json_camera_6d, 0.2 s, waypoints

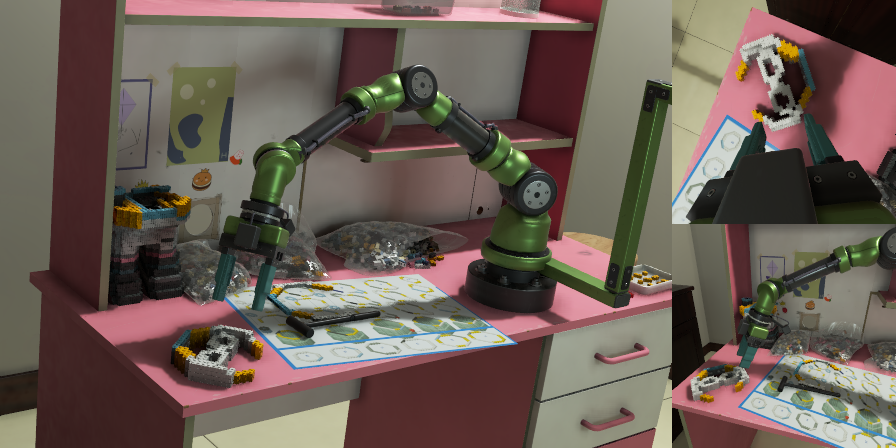R -153 117 1761, -25 96 -8, -94 -22 27, 56. Camera 744, 12 -94 -31
{"arm": {"position": [-0.153, 0.117, 1.761], "rotation": [-0.246, -0.146, -0.958, -0.936, -0.220, 0.274], "gripper": 0.056}}

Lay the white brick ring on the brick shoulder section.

{"arm": {"position": [-0.135, 0.104, 1.817], "rotation": [-0.380, -0.153, -0.912, -0.879, -0.249, 0.407], "gripper": 0.056}}
